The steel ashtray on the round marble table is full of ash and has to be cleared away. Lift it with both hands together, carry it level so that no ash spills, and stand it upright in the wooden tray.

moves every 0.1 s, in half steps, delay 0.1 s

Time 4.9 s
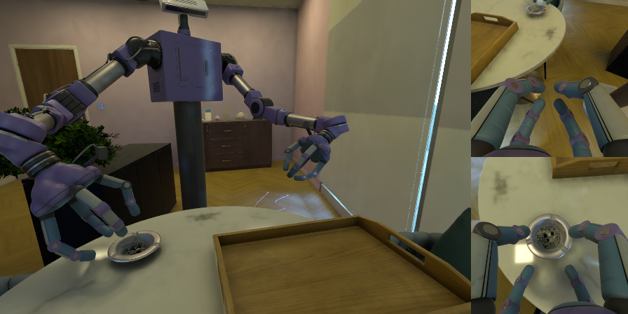C514 R428569366557582506450541423100t500440679i559500679m500559679r441500679 L551562447427557462432442544030t500525679i525500679m500475679r475500679

R527510505
R527502505500496500500
R531498508500488500500
R536500512500482500500
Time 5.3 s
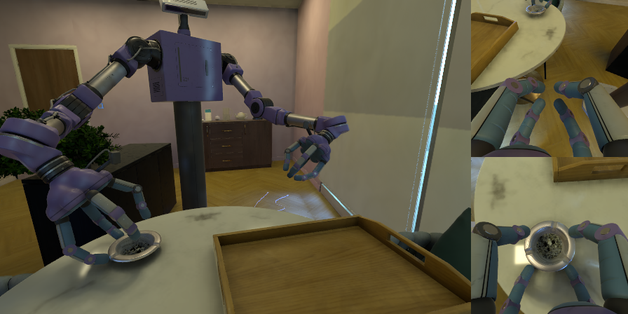C514 R434571367557582507451541423100t500440679i559500679m500559679r441500679 L551563447427557462432442544030t500525679i525500679m500475679r475500679

R547502517500478500500
R553500521500474500500
R555500522501472502500
R555500522501472502500
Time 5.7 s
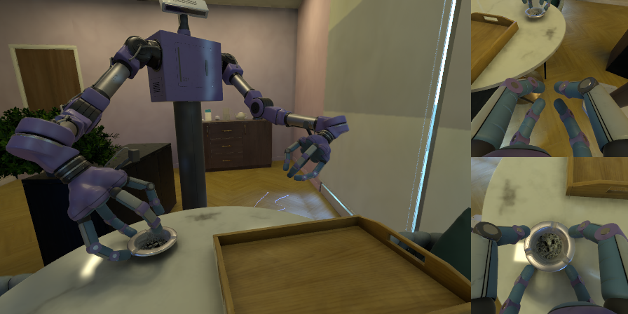C514 R443571371556582516465541416100t500440679i559500679m500559679r441500679 L551562447427557462432442544030t500525679i525500679m500475679r475500679

R556500524500472500500
R555500527500472500500
R553500529500470500500
R554498531500470500500
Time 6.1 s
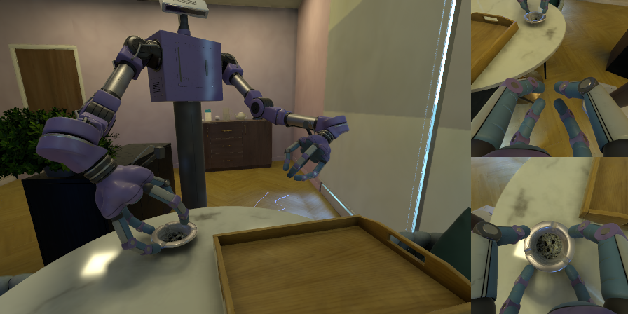C514 R455571376551582528483541410100t500440679i559500679m500559679r441500679 L551562447427557462432442544030t500525679i525500679m500475679r475500679

R552500532501472502500
R550500533501472502500
R549500535500472500500
R549500535500472500500
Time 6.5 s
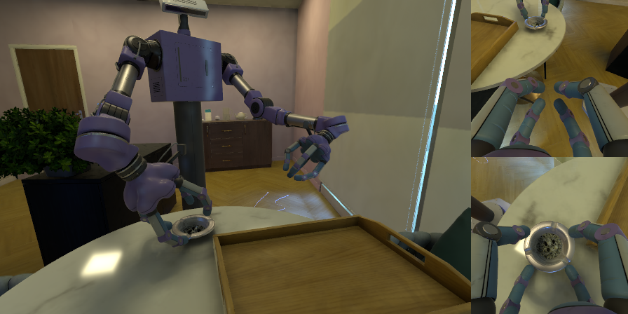C514 R466571384543582538503541409100t500440679i559500679m500559679r441500679 L551563447427557462432442544030t500525679i525500679m500475679r475500679

R548500538500472500500
R549500540500472500500
R547500542500470500500
R547500542501470502500
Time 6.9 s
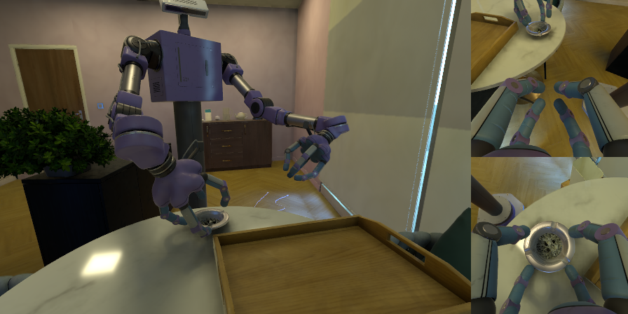C514 R477571392534582546523540411100t500440679i559500679m500559679r441500679 L551562447427557462432442544030t500525679i525500679m500475679r475500679

R546500543501472502500
R544498546500472500500
R540500545500474500500
R537500542500476500500
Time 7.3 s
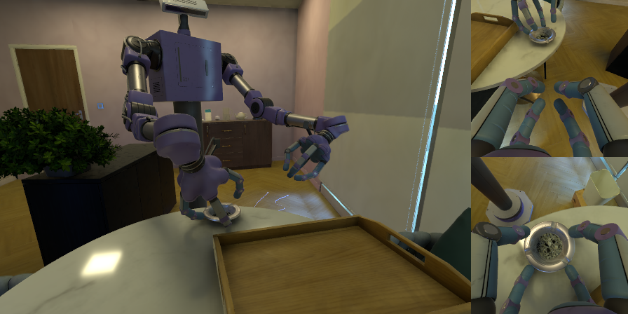C514 R486571402523582553542540419100t500440679i559500679m500559679r441500679 L551562447427557462432442544030t500525679i525500679m500475679r475500679

R529500534500480500500
R520500527500484500500
R512500515
R504500505500496500500
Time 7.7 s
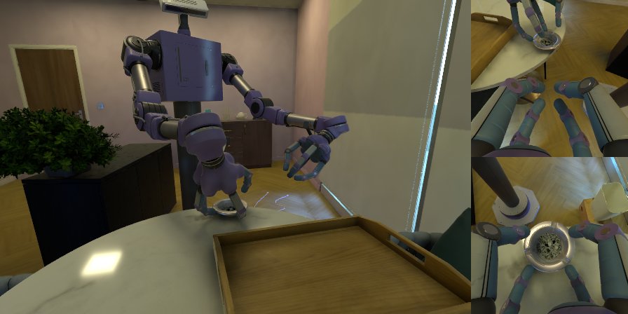C514 R492571410515582555554540426100t500440679i559500679m500559679r441500679 L551562447427557462432442544030t500525679i525500679m500475679r475500679

hold
R500500500
hold
hold
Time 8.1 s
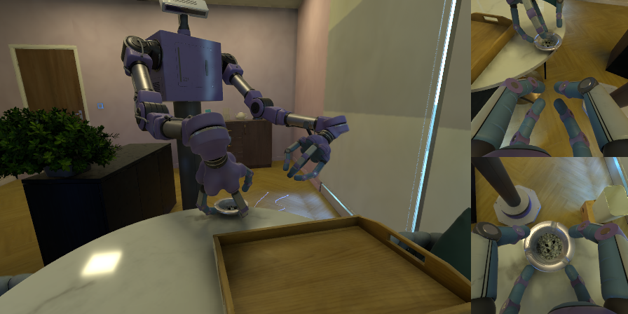C514 R493571411514582556555540427100t500440679i559500679m500559679r441500679 L551562447427557462432442544030t500525679i525500679m500475679r475500679

R497494486
R493488469500502500500t500505500i495500500m500495500r505500500
R488480455496510495500t500512500i488500500m500488500r512500500
R485476452492520490500t500512500i488500500m500488500r512500500
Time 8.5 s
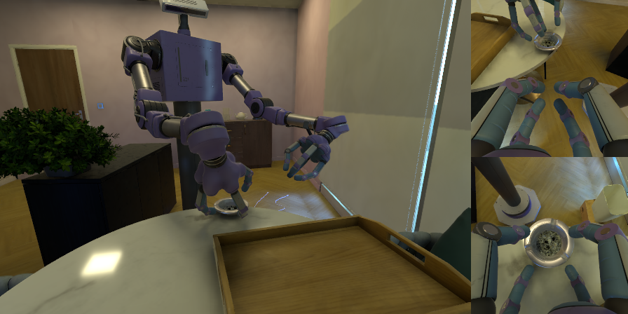C514 R492570407514582556555540427098t500441679i559500679m500559679r441500679 L551562447427557462432442544030t500525679i525500679m500475679r475500679

R484474457487528488500t500512500i487500500m500487500r513500500
R486476462485530488500t500512500i487500500m500487500r513500500
R490476467485530488500t500512500i487500500m500487500r513500500
R497478469484532491500t500506498i491500497m500491497r509500497
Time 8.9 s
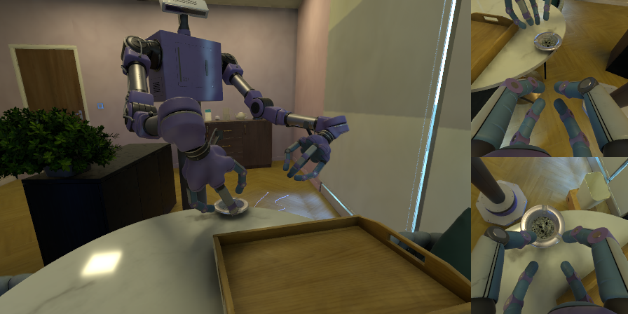C514 R490565398530585544543530415067t500457679i544500679m500544679r456500679 L551562447427557462432442544030t500525679i525500679m500475679r475500679

R505484473482532492500t500503500i496500500m500496500r504500500
R514488476481530494500t500506498i491500497m500491497r509500497
R527494481482532498500t500514495i480500492m500480492r520500492
R539498484483532500500t500501500i498500500m500498500r502500500
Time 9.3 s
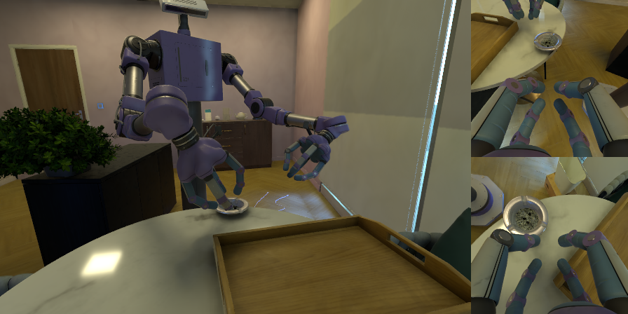C514 R491561391542587524523516404050t500465678i534500678m500534678r466500678 L551562447427557462432442544030t500525679i525500679m500475679r475500679

R546502487482532502500t500496502i507500503m500507503r493500503
R553504487481532505500
R558506489483532506500
R557506488484532508500
